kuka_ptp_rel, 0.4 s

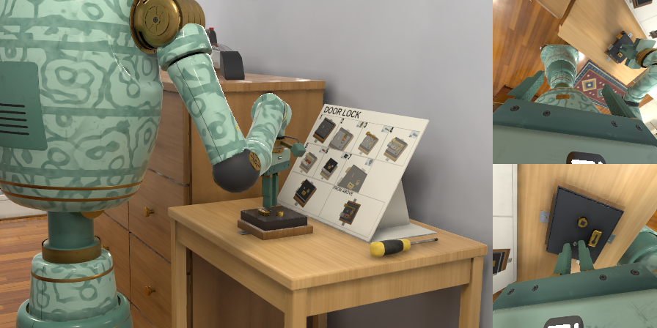R joints 1 27 -4 120 86 -145 166, 332 -310 863, 0 0 -100, -100 1 0, 15. L joints 81 10 -61 111 146 -140 144, 330 -18 1143, -12 -16 -98, -16 -97 18, 110. Torso joints 389. Base. Camera -1076 -1072 1237, 85 50 -18, 51 -86 1

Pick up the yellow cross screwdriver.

R: PTP_REL {A1 0.79, A2 15.69, A3 -0.82, A4 2.14, A5 13.56, A6 9.09, A7 -19.12}
L: PTP_REL {A1 0.13, A2 0.06, A3 0.04, A4 0.05, A5 0.12, A6 0.02, A7 0.03}
